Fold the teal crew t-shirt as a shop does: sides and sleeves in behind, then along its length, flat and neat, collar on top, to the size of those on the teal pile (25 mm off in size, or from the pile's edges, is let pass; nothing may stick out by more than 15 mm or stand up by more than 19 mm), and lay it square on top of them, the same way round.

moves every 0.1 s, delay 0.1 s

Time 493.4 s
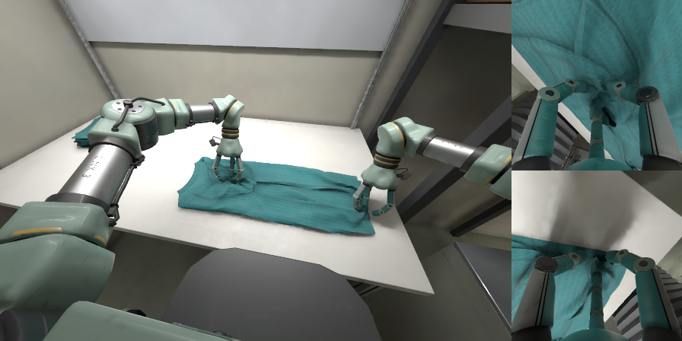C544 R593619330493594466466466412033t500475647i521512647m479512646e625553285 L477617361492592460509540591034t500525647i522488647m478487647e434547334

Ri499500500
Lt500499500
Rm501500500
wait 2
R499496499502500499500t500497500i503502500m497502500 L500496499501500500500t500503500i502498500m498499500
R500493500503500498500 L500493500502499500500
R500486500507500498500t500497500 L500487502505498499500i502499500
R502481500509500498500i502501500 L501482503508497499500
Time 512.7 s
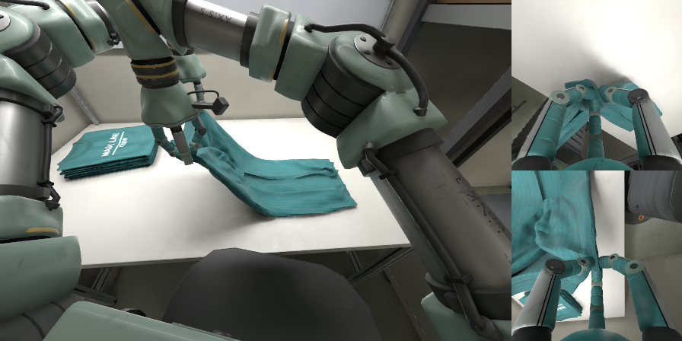C544 R465559322500600500442500419003t500490642i508505643m493504643e531518304 L456559378500600500522500597002t500512644i506495642m496494641e419513319

R501498498
hold
hold
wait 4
B502493500
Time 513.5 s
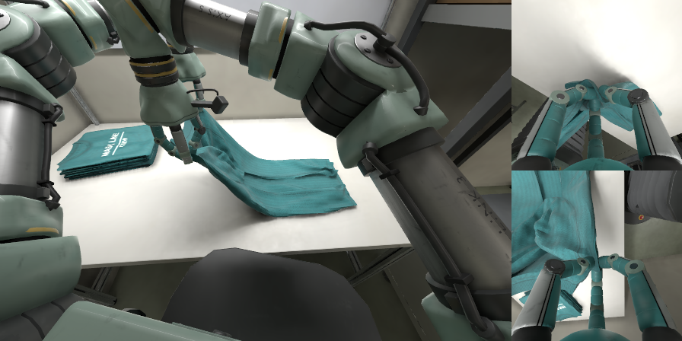C544 R465559322500600500442500419003t500490642i508505643m493504643e531518304 L456559378499600500522500597002t500512644i506495642m496494641e419513319

B505482500
L504498498500500500500 B509468500
B512456500
B515446500
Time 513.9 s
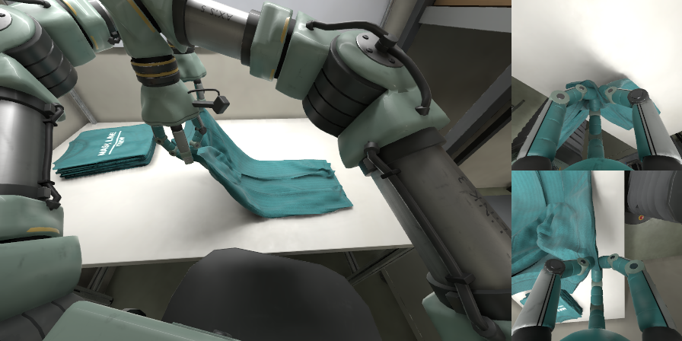C544 R467559322500600500442500419003t500490642i508505643m493504643e534518304 L458559378500600500522500597002t500512644i506495642m496494641e422513320

B517439500
B518436500
B518437501
B517441500
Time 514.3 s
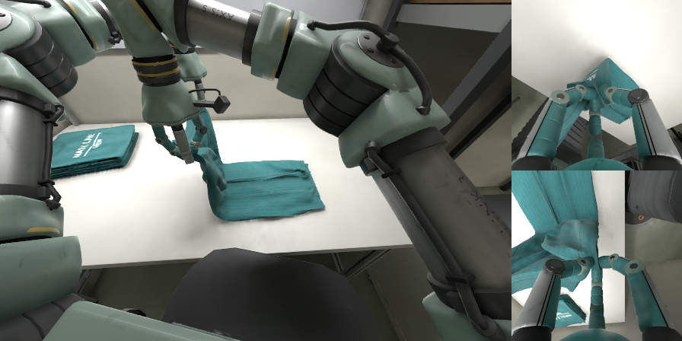C544 R466558322500600500442499419003t500490642i508505643m493504643e534518304 L456559378500600500522501597002t500512644i506495642m496494641e422513320

B515447500
B512456500
B509467500
B505481500
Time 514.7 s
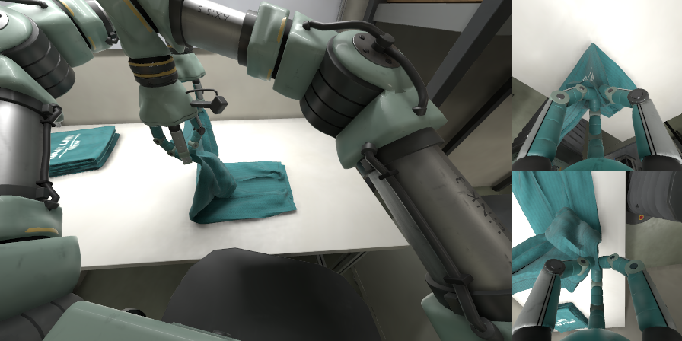C544 R465558322499600500442499419003t500490642i508505643m493504643e529518304 L455559378499600500522501597002t500512644i506495642m496494641e417513319

hold
hold
hold
L500499499
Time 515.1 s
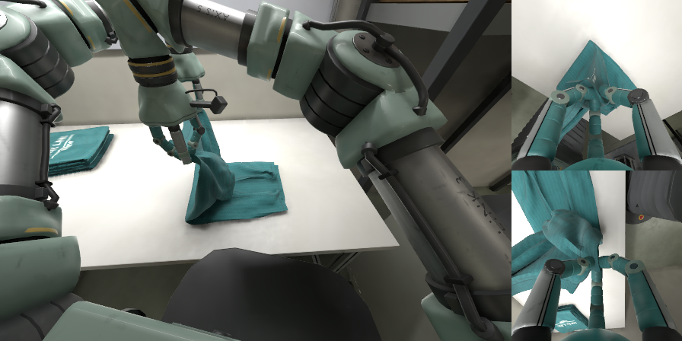C544 R465559322500600500442500419003t500490642i508505643m493504643e531518304 L456559378500600500522500598002t500512644i506495642m496494641e419513319

hold
hold
hold
hold
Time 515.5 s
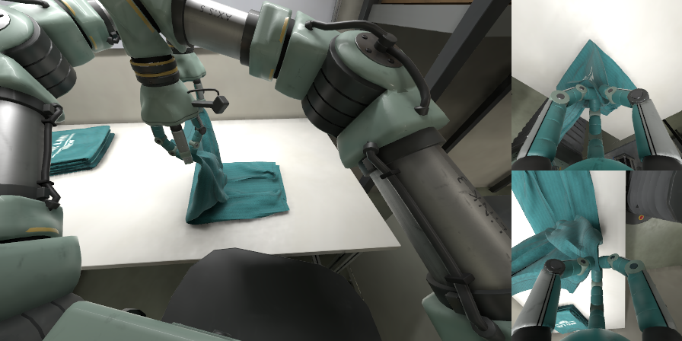C544 R465559322500600500442500419003t500490642i508505643m493504643e531518304 L456559378500600500522501597002t500512644i506495642m496494641e419513319

hold
hold
L502498498
hold
